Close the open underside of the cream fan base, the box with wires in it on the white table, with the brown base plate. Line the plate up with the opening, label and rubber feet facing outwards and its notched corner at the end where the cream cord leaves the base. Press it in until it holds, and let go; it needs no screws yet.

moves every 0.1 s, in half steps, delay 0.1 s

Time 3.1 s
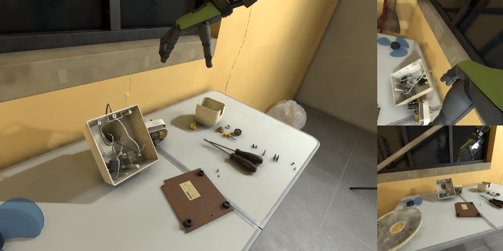C533 R506547392500600500400500495096t515488623i521606624m504606625r487607622e579445394

hold
Rm500498500
Ri498500500m500481499r500489501
Ri496500500m500456485r500458494
Ri495500500m502444462r502436467
Ri496500500m502457456r503447447
Rm502480467r502475456
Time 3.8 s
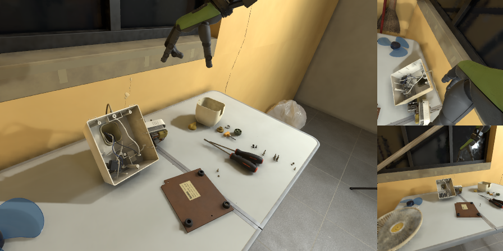C533 R506547392500600500400500495077t515488623i517605624m505554601r488552605e579445394

Rr501495477
Rm500498493r500499493
Rt500501500i500497501m500500495r500500495
R510498497498498501500t500509501i500486501r500501496
R524496492498496504500t500512501i500484499
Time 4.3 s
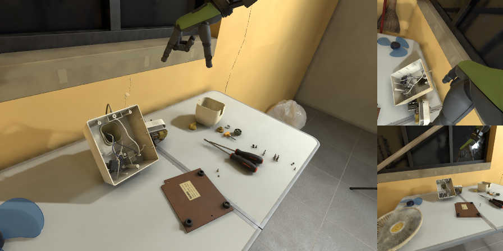C533 R506547392500600500400500495070t515489623i515604624m506543575r490539568e579445394

R553496487493496511500t500514500i500486496
R582502484488496517500t500512494i500488485
R595508482484496522500t500513487i501488484
R591514480483500526500t501512484i501490488
R579520474484504528500t501511487i501492495
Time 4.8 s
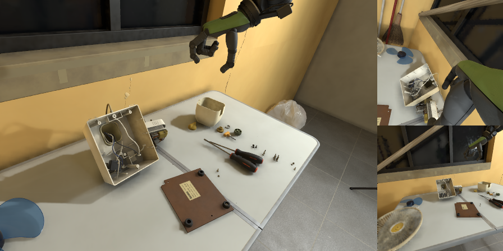C533 R522547388486599491401486492036t516510616i516578610m506543574r490540566e596449410

R565522469487510528500t500506493i500497499
R553524467488512527500i500496500
R543524464488516524500t500502500i500499500
R534524463490520520500t500504499i500496498m500500499r500500499
R529524462492524516500t501504500i500499500m500500501r501500500
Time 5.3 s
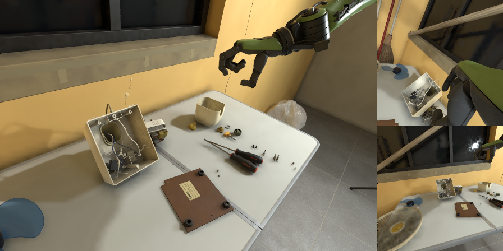C533 R535553379462591484407463505024t516519607i517572608m506543574r490540566e629485426

R524526459494526512500t501504499i501495499m500500499r500500499
R520530454495528504500t501501500i500501501m500500501r500500501
R516534449495528497500
R513538442496524488500
R511540433496520478500
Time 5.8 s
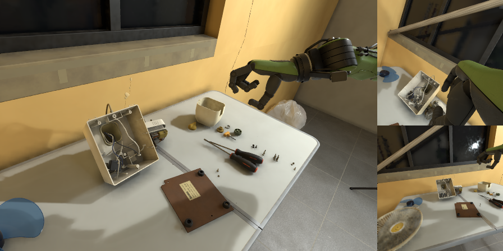C533 R540560368454588490413459528020t517522606i517571608m506543574r490540566e648532407

R509542427495516471500
R509540427494508464500
R508534433496500460500
R507526444498496461500
R505518458498494466500
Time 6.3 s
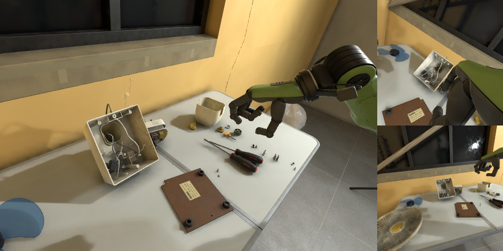C533 R543569351480597489408485537020t517522606i517571608m506543575r490540567e641559368

R506512475500494474500
R505506486502496483500
R502502496501498492500
hold
hold
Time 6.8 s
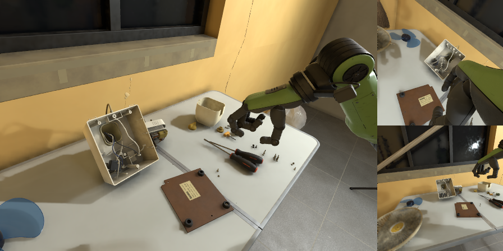C533 R545571347497599489406501534020t517522606i517571608m506543575r490540567e631562357

hold
R500504500
R500512500e502512499
R500526500e500526500
R500538500e500540500
R500546500e503544500
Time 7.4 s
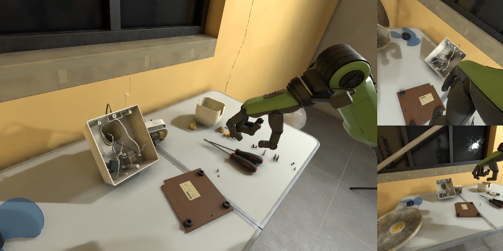C533 R545575347497599489406501534020t517522606i517571608m506543575r490540567e632564357

R502554499e507546499
R502554499e507546499
R500548500e502546499
R499544498e497544500
R499544498e499544498
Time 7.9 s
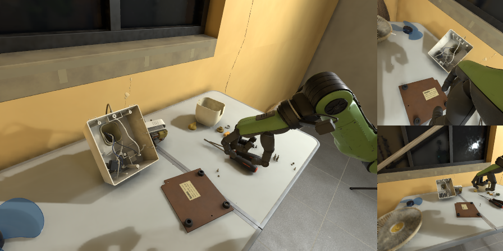C533 R545588347497599489406501534020t517522606i517571608m506543575r490540567e633575357

R500544500e500544500
R500544500e500544500
R500542500e498544501
R500542500e499544498
R500542500e500544500
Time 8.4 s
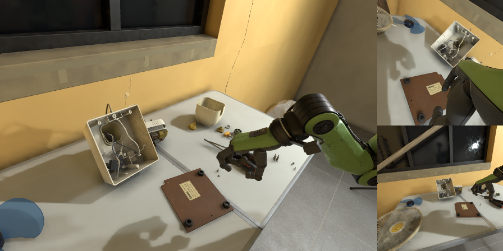C533 R545599347497599489406501534020t517522606i517571608m506543575r490540567e632587357

R500544500e500544500
R500544500e502544499
R500544500e500544500
R500542500e499544498
R500542497e499544498
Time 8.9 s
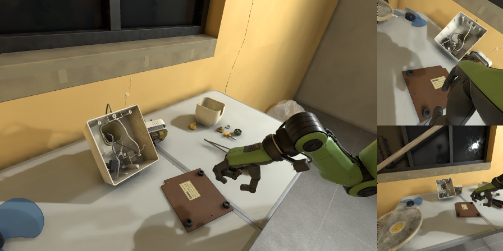C533 R545611347497599489406501534020t517522606i517571608m506543575r490540567e632598357

R499536498e496544498
R500528500e493540501
R500516500e496526501
hold
hold
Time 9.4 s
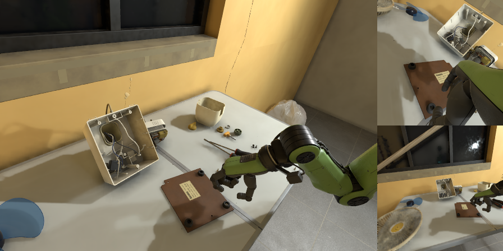C533 R545618347497599489406501534020t517522606i517571608m506543575r490540567e631608357

R500500500
hold
hold
R500516500
R500532500
R502546499499498498500
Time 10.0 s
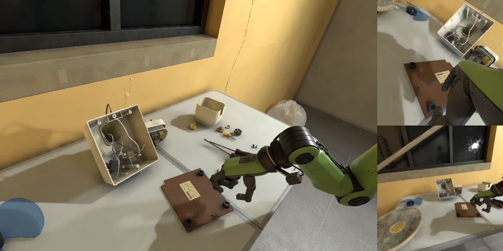C533 R545620347497599489406501534020t517522606i517571608m506543575r490540567e632608357

R502548499
R502540499498500501500
R501528502
R501514502
hold
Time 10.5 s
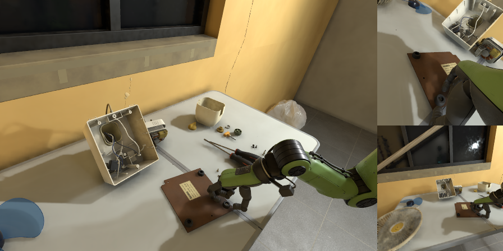C533 R545629347497599488406501533020t517522606i517571608m506543575r490540567e637608356

hold
Rt500504500i500496500
Ri500495500
Rt500504500
Rt500503500i501495500
Ri501495500
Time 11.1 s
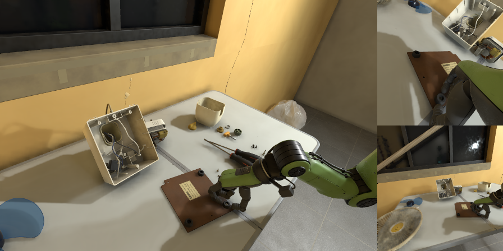C533 R545629347497599488406501533014t517526606i517567608m506543574r490540567e638608357

Rt500502500i500495500
Rt500502500i500495500
Rt500503500i500495500
Ri500500499
Rt501504498i501495497m500500499r500500498
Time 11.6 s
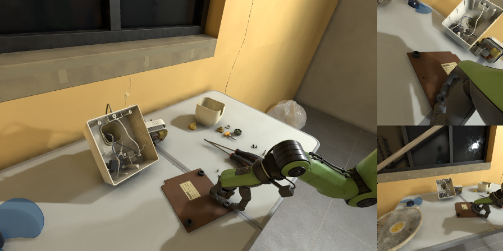C533 R545629347497599488406501533009t517529607i518561608m506543574r490540567e638608357

Rt501510495i502490494m500500497r500500497
Rt502514493i503485492
Rt501513494m500500497r500500497
Rt501514494i503484492m500500497r500500497
Rt501514493m500500497
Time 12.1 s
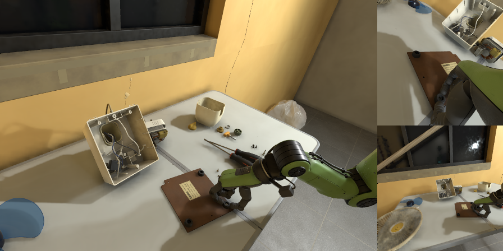C533 R545629347497599488406501533007t518531606i518562608m506543571r490540563e638608357

R499492498i503484491m500500497r500500497
R497482500
R497470500m500500497r500501497
R500464500502500499500
R502458499t501514493m500500497r500501498
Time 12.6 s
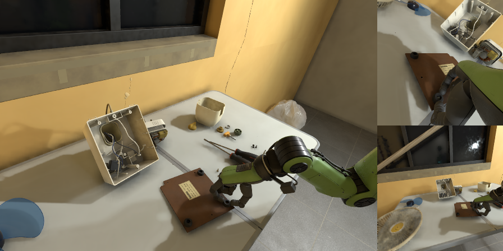C533 R545625347497599488406501533007t518531606i520561608m506543567r490541559e636608357

R502462499
R500474500500500500500m500501498r500501498
hold
R500498500
hold
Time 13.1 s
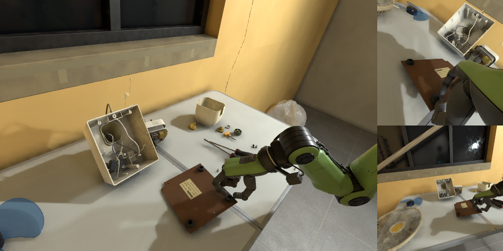C533 R545619347497599489406501533006t517532606i520562609m506544564r490542556e632608357

R500500500501500502500
R492496503502498506500
R482492506503496510500
R469488509508492517500t503513494i502483489m500501499r500501500
R460484514510490523500
R452480517512488529500
